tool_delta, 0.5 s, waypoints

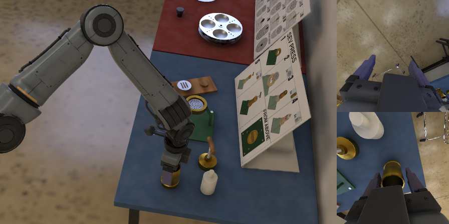R 116 1215 896, 0 100 0, -34 0 -94, 70. L -717 953 926, 0 100 0, 82 0 57, 94. Base. Camera 1277, 6 73 68, 100 -9 0

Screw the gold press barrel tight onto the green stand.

R500500500500500501473 B500500500
